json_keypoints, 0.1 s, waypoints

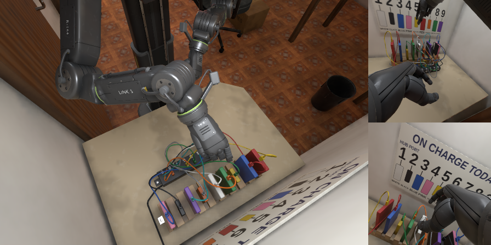R 604 -180 305, 25 25 -94, 96 -17 21, 31, tips 13 9 104, 12 69 105, 6 36 62, -8 34 56, -18 33 50. L 314 -116 205, -19 -73 -66, -98 17 10, 12, tips 12 -22 105, 13 -57 105, 5 -36 62, -9 -34 56, -18 -33 50. Base. Camera 671 -340 759, -35 25 -90, 57 82 1
{"right": {"points": [574.6, -210.0, 417.1, 580.0, -175.8, 299.5, 628.8, -184.2, 310.2], "thumb": [12.7, 9.4, 104.4], "index": [12.4, 69.2, 105.5], "middle": [5.7, 36.1, 62.2], "ring": [-8.1, 33.5, 55.8], "little": [-17.5, 32.7, 49.7]}, "left": {"points": [337.0, -28.7, 283.8, 298.3, -113.2, 206.2, 329.7, -118.5, 202.9], "thumb": [12.4, -22.0, 104.5], "index": [12.6, -57.2, 105.3], "middle": [5.3, -36.1, 62.0], "ring": [-8.6, -33.6, 55.7], "little": [-18.2, -32.9, 50.0]}, "base": [0.0, 0.0, 0.000]}

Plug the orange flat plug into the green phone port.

{"right": {"points": [515.2, -195.5, 423.6, 530.9, -164.9, 305.8, 578.8, -173.9, 320.9], "thumb": [12.8, 9.0, 104.4], "index": [12.4, 69.3, 105.4], "middle": [5.6, 36.3, 62.1], "ring": [-8.1, 33.5, 56.5], "little": [-17.3, 32.7, 49.8]}, "left": {"points": [337.6, -28.3, 283.2, 297.9, -112.7, 206.0, 329.5, -118.3, 202.5], "thumb": [12.3, -21.9, 104.5], "index": [12.5, -57.1, 105.0], "middle": [5.3, -36.2, 62.2], "ring": [-8.7, -34.5, 55.1], "little": [-18.0, -32.9, 50.1]}, "base": [0.0, -0.1, 0.000]}
